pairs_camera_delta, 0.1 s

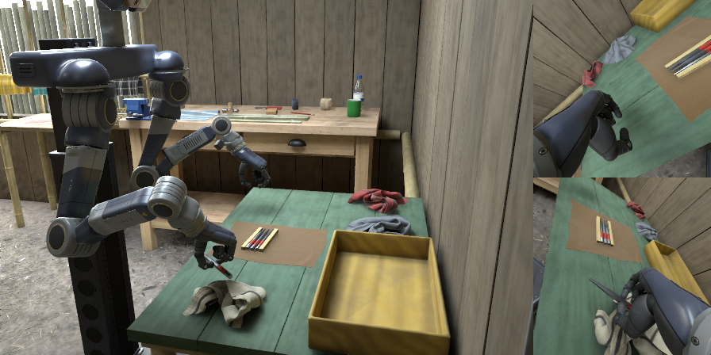R -117 211 1066, 2 95 31, 78 -20 59, 1, tips 17 34 106, 19 57 108, 6 45 64, -10 42 57, -22 41 52. L -39 37 1537, 2 95 31, -97 -6 25, 11, tips 17 -29 107, 17 -65 108, 6 -44 74, -10 -40 66, -21 -39 59. Base. Camera 580, -2 -95 -30

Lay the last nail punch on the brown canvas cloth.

R: position x=+11 y=-7 z=+31 rotation rx=+0.2 ry=+7.6 rz=+2.5 grip=-1 thumb thumb_x=+0 thumb_y=+3 thumb_z=-2 index index_x=+1 index_y=-3 index_z=-2 middle middle_x=+0 middle_y=+0 middle_z=+0 ring ring_x=-1 ring_y=+0 ring_z=+1 little little_x=+1 little_y=-1 little_z=+0 | L: position x=+0 y=+0 z=+0 rotation rx=-0.1 ry=+0.0 rz=+0.0 grip=-1 thumb thumb_x=+0 thumb_y=+0 thumb_z=+0 index index_x=+0 index_y=+0 index_z=-1 middle middle_x=+0 middle_y=+0 middle_z=+0 ring ring_x=+0 ring_y=+0 ring_z=+0 little little_x=+1 little_y=+0 little_z=-1 | base forward=+0 left=+0 turn_left=+0.0
